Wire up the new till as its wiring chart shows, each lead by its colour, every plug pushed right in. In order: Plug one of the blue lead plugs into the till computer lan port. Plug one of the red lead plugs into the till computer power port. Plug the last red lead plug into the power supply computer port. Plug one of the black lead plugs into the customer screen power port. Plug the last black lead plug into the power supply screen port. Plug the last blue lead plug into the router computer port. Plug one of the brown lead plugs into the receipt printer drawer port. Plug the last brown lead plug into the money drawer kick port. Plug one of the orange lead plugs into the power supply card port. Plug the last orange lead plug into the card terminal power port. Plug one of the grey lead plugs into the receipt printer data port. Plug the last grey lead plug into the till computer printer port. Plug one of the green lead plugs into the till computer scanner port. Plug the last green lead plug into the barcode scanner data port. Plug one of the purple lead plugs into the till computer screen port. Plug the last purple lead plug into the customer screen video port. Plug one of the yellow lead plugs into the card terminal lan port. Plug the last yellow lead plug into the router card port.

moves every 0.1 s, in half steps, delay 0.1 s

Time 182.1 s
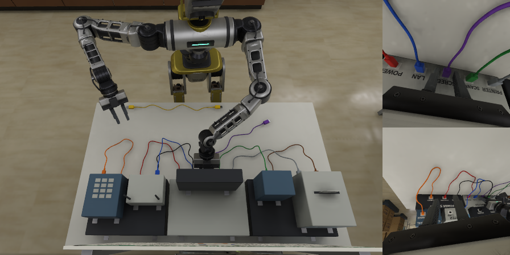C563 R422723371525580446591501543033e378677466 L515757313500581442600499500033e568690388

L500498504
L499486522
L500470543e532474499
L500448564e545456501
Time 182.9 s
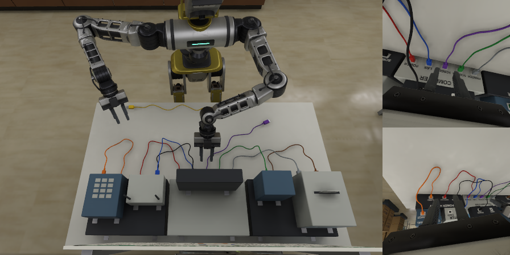C563 R422723371525580446590501543033e378676466 L515740334500581441600500500033e580679389

L500430606e522456509
L503448610e516466508
L501458605e508468506
L500470581
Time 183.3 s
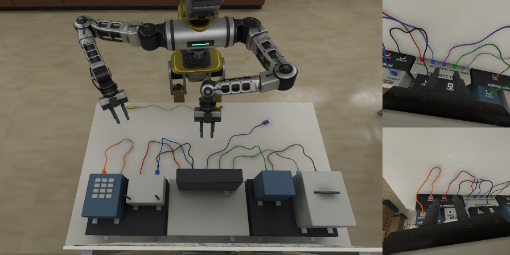C563 R422722371525580446590501543033e378677466 L515726357500581441600500500033e586670391

L500478555
L500488530
hold
hold
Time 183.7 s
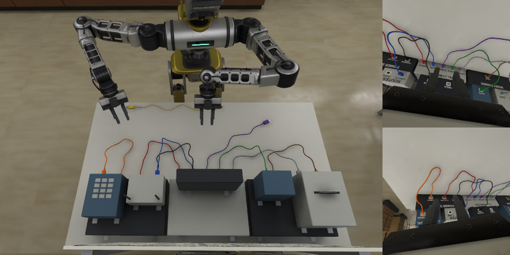C563 R422723371525580446590501543033e378677466 L515722367500581441600500500033e586666392

hold
B495500497
B483500489
B469501479
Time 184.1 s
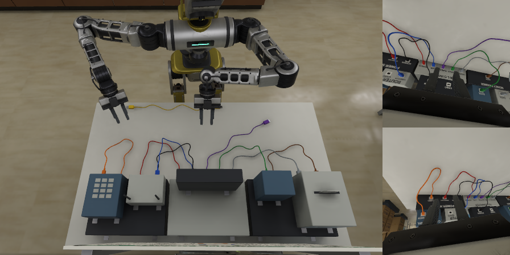C563 R421723371525580446591501542033e378677467 L515722367500581442600500500033e586666392

R497498505 B461501473
R498498504 B464501476
B477500485
hold
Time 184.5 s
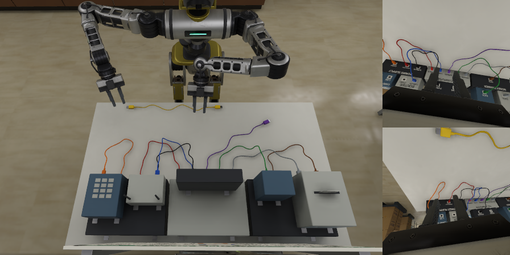C563 R413722395521580444594501535033e377677491 L506721383496581442600499492033e580666401

hold
hold
hold
hold
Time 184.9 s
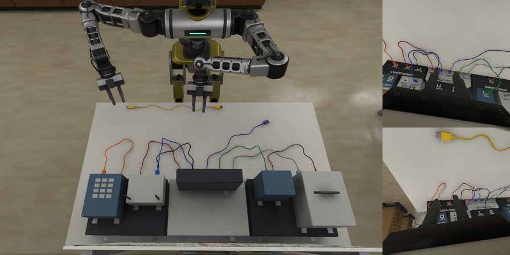C563 R413723395521580444594501535033e377677493 L506722383496581442600499492033e579666403

hold
L521504495500488500500
L543510491500474500500
L567516485500460500500
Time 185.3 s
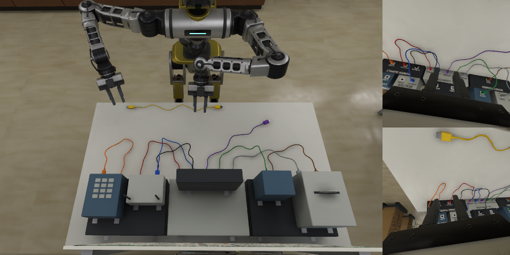C563 R413723395521580444594501535033e377677493 L509722383499581442600499498033e579667403

L585520484500448500500
L598522486500440500500e537510511
L602526491500436500500
L604524496500436500500e542510515
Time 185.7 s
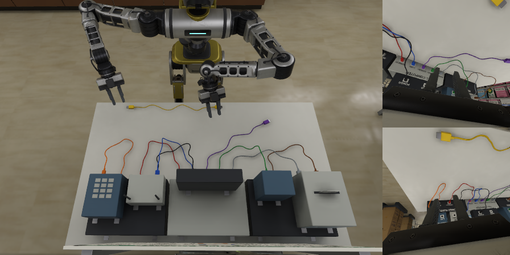C563 R413723395521580444594500535033e377677493 L528727380522581446593500537033e586669404

L606526502502436501500e540496519
L604524505500436500500e543494521
L603524507500436500500e542510522
L602526509500436500500e548520525
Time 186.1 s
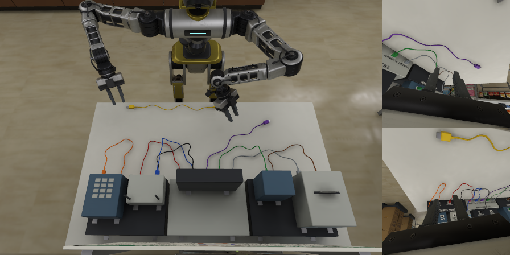C563 R413722395521580444594501535033e377677493 L548732380541582460569500572033e595670408

Re498498499 L601526510500436500500e544520528
L601526515500436500500e548518532
Re500506500 L599524518502436501500e547518536
L597524522500436500500e544514537
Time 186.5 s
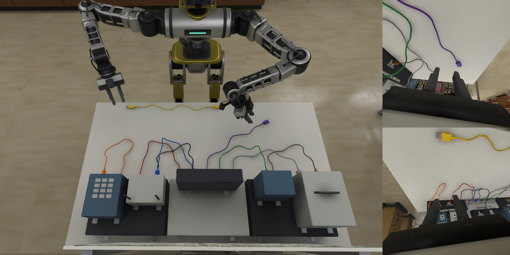C563 R413722395521580444594500535033e377676493 L573738383556582487522500598033e606674415

L591528525500438500500
L569538523500442500500
L546552520500446500500
L525550513500458500500
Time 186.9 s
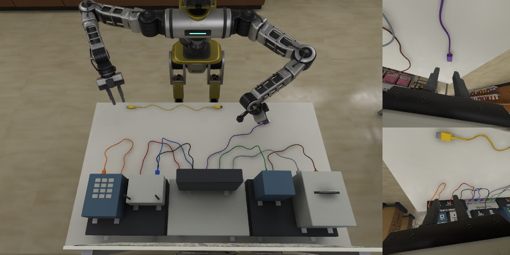C563 R413722395521580444594501535033e377677493 L589744388556582511481500598033e614678422

L511538508500472500500
L503520504
L499508502500496500500
L500500500500500500500
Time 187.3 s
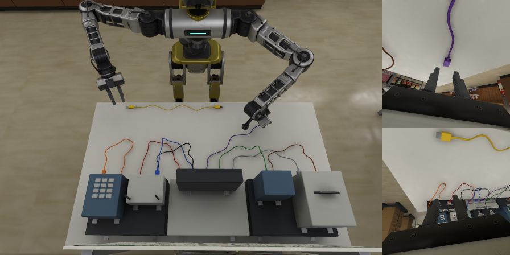C563 R413723395521580444594501535033e377677493 L593752390552582524459500591033e614683423

hold
L502502501
L510522503
L518540505
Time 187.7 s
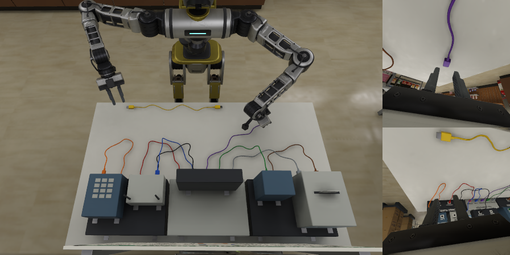C563 R413723395521580444594501535033e377677493 L593752390552582524459500591033e614683423

L518546505500498500500
L512540504e496512498
L505524503e498504499
Le500498500
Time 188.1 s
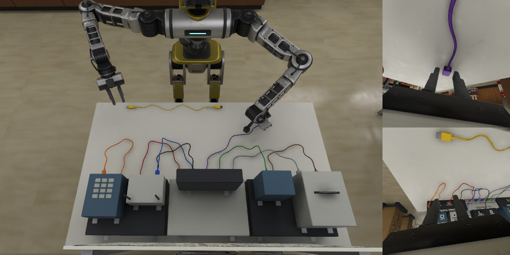C563 R413723395521580444594501535033e377677493 L596761391552582524458500591033e614686423

hold
L500500500500500500467
hold
hold
